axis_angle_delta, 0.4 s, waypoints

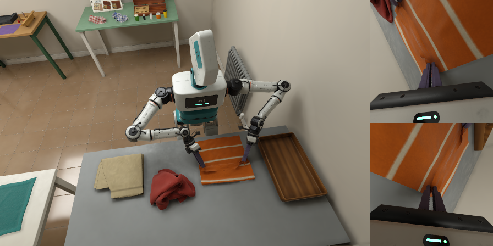R 451 -38 25, 62 36 -69, 60 35 72, 10. L 450 240 26, 63 -36 -69, -60 34 -72, 4. Base. Camera 886 -160 1143, -58 4 -82, 12 99 -4

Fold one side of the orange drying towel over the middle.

right position: 0.9 0.5 1.0; rotation: -0.39 0.60 -0.70 0.4; gripper: 4.1
left position: 1.0 -0.3 1.0; rotation: 0.15 0.93 0.33 0.5; gripper: 4.0
base: 0.0 0.0 0.0
